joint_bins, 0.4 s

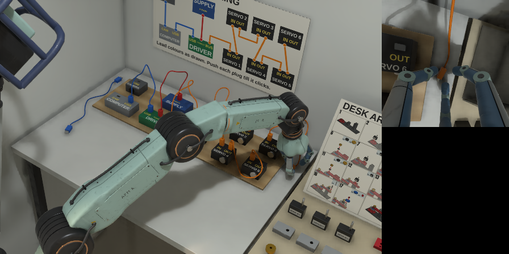R joints 29 40 48 8 65 77, 637 -324 30, 25 -11 -96, -30 -95 3, 34, tips 0 -25 146, 21 12 147, -22 13 147. Torso joints 55. Base. Camera -564 -673 1152, 66 40 -64, 56 -83 5

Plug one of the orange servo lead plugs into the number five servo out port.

130 129 134 136 122 120 61 128 128 128 128 128 128 128 128 128 128 128 128 128
